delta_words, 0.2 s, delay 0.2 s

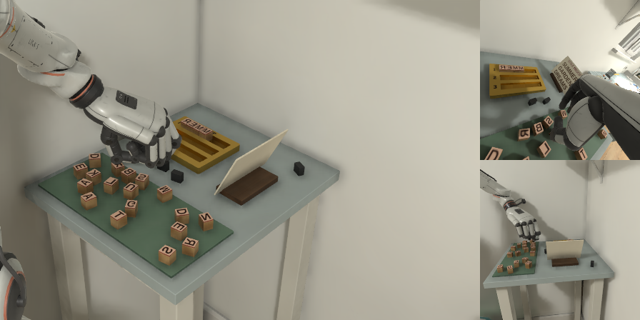R -146 699 1018, 6 99 11, 100 -7 5, 9, tips 24 44 155, 25 88 157, 9 62 105, -14 57 94, -31 55 84. Camera 769, 3 55 83, 100 -6 0

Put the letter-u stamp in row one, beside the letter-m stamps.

R left 24 down 16 near 27 cw 16 open 1t500500500i500500500m500500500r500500500l501500500
